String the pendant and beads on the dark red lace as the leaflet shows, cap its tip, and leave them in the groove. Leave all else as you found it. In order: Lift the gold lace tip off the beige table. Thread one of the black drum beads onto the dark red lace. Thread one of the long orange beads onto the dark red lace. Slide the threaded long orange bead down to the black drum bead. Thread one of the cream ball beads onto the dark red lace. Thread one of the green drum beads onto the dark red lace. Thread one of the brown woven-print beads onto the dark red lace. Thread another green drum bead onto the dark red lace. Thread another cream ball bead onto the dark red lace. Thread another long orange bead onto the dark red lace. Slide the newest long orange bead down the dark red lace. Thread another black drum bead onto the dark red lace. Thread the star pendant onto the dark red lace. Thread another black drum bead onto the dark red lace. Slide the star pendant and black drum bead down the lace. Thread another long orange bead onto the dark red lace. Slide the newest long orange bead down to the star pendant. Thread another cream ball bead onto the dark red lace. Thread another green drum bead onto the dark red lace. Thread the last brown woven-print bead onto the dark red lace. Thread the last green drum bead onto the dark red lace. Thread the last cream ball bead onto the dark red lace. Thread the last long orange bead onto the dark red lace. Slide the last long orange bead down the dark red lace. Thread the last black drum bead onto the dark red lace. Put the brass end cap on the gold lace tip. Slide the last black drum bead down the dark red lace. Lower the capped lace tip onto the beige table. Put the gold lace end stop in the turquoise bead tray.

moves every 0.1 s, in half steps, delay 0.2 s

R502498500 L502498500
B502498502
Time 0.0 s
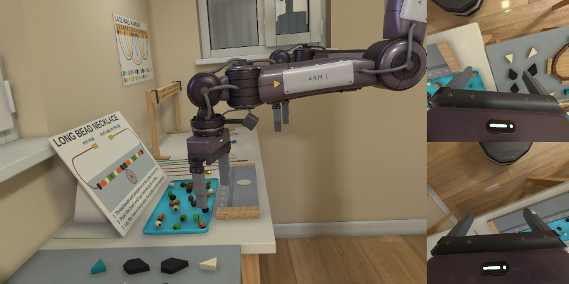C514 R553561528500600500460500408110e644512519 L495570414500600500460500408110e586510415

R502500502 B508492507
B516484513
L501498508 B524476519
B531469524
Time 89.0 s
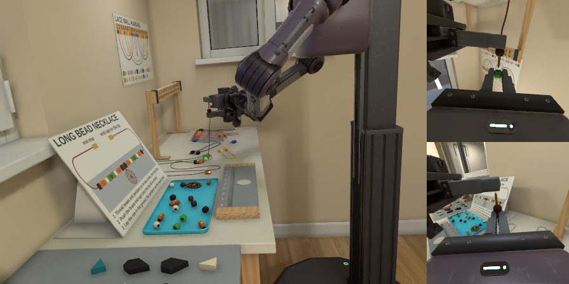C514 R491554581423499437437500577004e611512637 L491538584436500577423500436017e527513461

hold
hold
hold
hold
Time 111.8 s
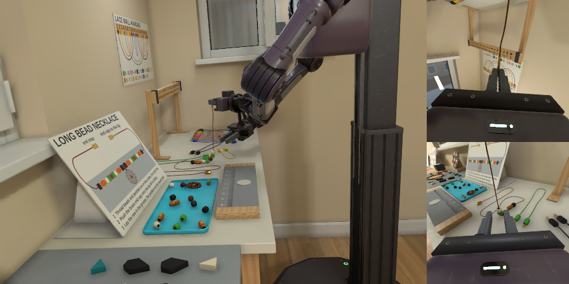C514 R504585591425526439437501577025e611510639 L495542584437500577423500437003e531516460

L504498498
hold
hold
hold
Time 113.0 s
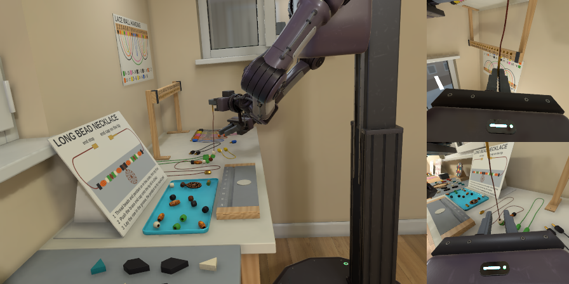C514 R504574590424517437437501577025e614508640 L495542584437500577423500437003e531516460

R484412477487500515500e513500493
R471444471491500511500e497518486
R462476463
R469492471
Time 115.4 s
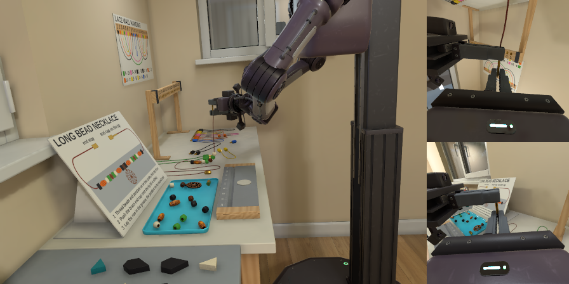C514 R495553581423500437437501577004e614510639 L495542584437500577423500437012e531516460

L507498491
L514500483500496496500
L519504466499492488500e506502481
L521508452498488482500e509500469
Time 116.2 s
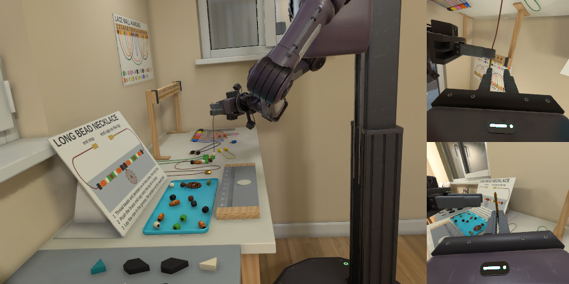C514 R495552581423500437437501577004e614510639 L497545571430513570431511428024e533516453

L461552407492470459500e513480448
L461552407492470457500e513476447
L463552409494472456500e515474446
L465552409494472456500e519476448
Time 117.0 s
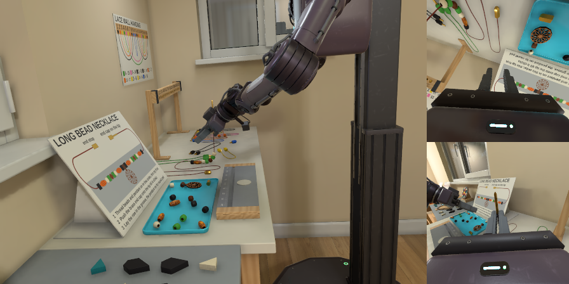C514 R495553581423500437437501577004e614510639 L480568532433566534484531406024e541508431

L471552406492472455500e502522522
L471550408494472454500e487522535
L471550410494470454500e472516545
L474548414494472454500e459508550
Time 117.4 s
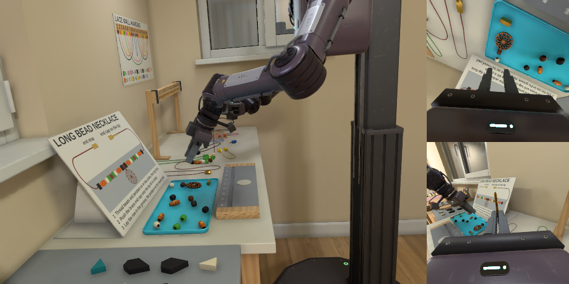C514 R495553581423500437437501577004e614510639 L472580511454587516515526404024e544511431

L476542422494474458500e453498551
L479536430494476462500
L484528443495482470500
L490520459496488478500
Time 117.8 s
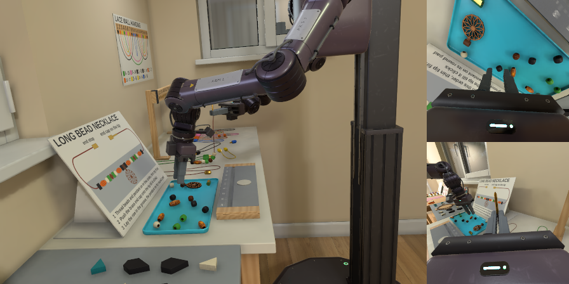C514 R495553581423500437437501577004e614510639 L465590492482598505542512410024e537513440

L493514469496490484500
L494508476497492488500
L497504486497496494500
L501502494
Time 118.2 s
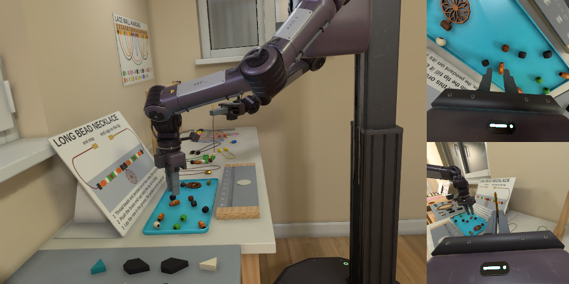C514 R495553581423500437437501577004e614510639 L463595484498600501552502414024e529510448

hold
hold
hold
L502498500
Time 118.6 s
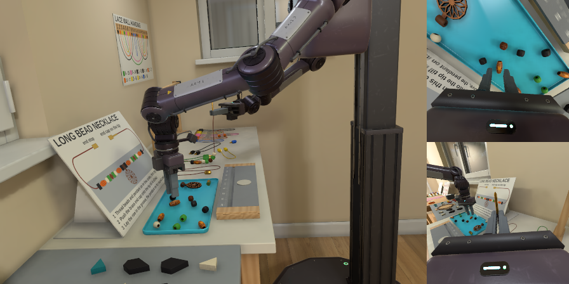C514 R495553581423500437437501577004e614510639 L462595483500600500552501415024e528509449

hold
L500498502
hold
hold
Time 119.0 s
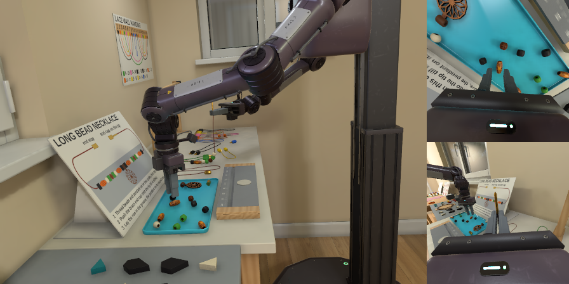C514 R495553581423500437437501577004e614510639 L462595483500600500552501415024e528509449

hold
hold
hold
L504506498
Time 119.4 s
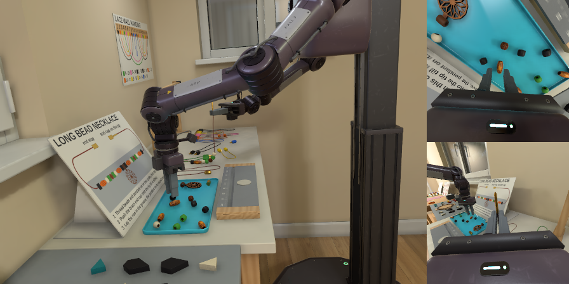C514 R495553581423500437437501577004e614510639 L462595483499600500552501415024e528509450

L506514495
L506524495500498498500
L504532496
L502528498
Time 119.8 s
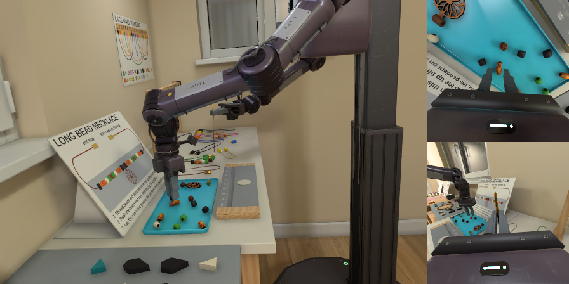C514 R495553581423500437437501577004e614510639 L463598482500600500553500415024e528510450

L504518500
L504508500
L502502500500500502484
hold
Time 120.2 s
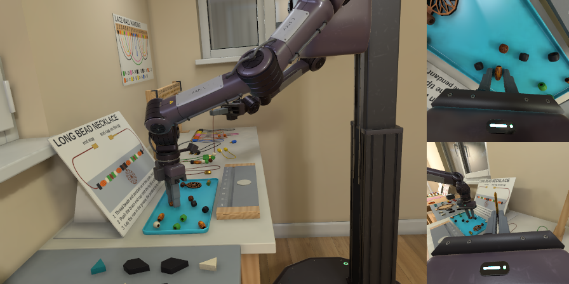C514 R495553581423500437437501577004e614510639 L463603482501600500553500415024e528510452

hold
hold
hold
hold
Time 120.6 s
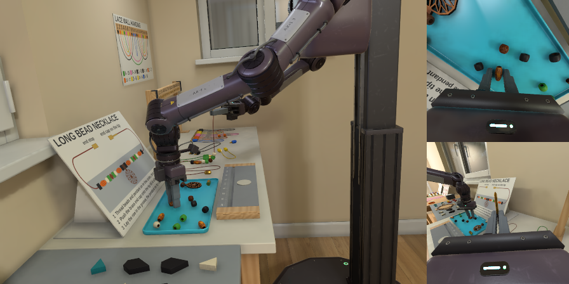C514 R495553581423500437437501577004e614510639 L463604482500600500553500415022e528511452

hold
L502488498
L504474502500502500500
L507458511501504506500
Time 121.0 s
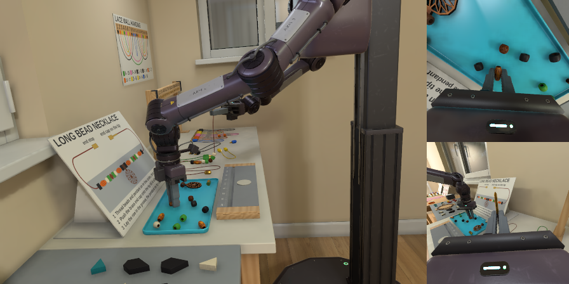C514 R495553581423500437437501577004e614510639 L463603482500600500553500415015e528511452

L510446525501508514500
L519446546504516524500
L524450566505522532500
L528450582506526538500
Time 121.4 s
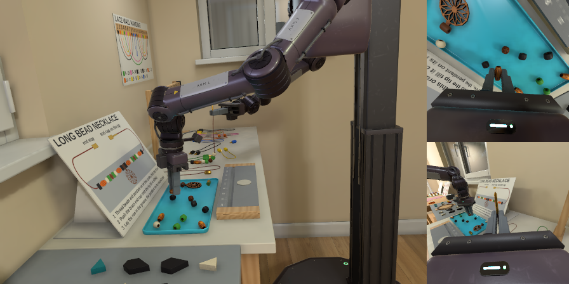C514 R495553581423500437437501577004e614510639 L464594486492600501549505413015e531511447

L531444589508528543500e542500454
L533440593508530545500e536492452
L535438595508532545500e526486459
L535438595508532545500e513480467
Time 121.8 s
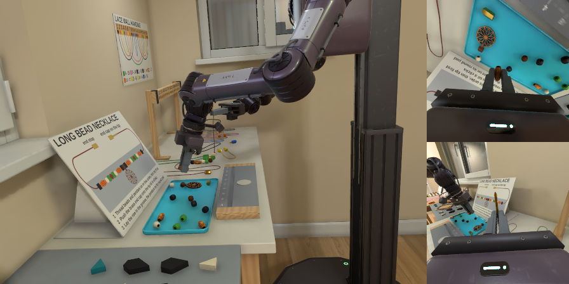C514 R495553581423500437437500577004e614510639 L470582505464593510526521406015e541513437

L535438595508530545500e495476474
L535438593508530545500e481476490
L535438589508530543500e469480507
L535436589508530545500
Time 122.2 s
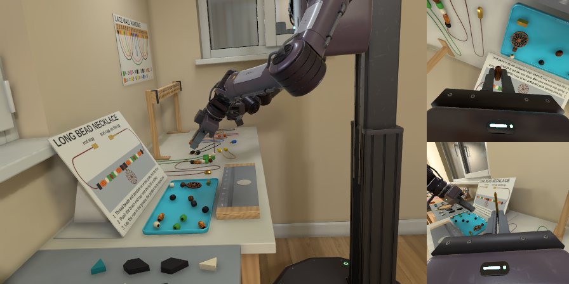C514 R495553581423500437437501577004e614510639 L478568526439575527494530405015e544509429

L537434593509530547500
L537434593507528548500
L539434595507530548500
L541432594509530547500e472518565
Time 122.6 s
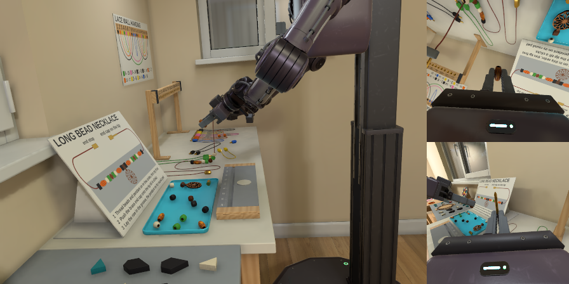C514 R495553581423500437437501577004e614510639 L487554547427550547463528412015e537507434

L541434592509528547500e474514565
L537440587508528543500e480510558
L530448579506526538500e483506550
L510466565505520532500e482500542
